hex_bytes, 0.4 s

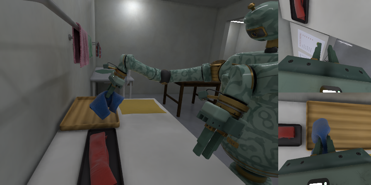R -162 230 774, -50 87 -5, -41 -19 89, 15. L 179 239 329, -40 91 -10, 88 42 21, 22. Base. Camera 386, 1 26 97, 100 -6 0

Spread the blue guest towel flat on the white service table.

5B06E9675A237ED5E9DFC800800800800800800CC7800800800
